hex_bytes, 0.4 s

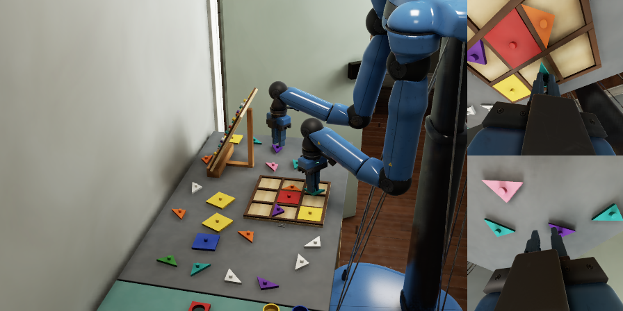R 141 1001 1917, 0 100 -1, -63 1 78, 25. L 234 1002 1567, 4 100 -5, 83 0 56, 10. Base. Camera 1858, -2 48 88, 100 4 0

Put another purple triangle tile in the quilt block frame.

70796F882800800800BB481A8338847A580B811FEB800800800
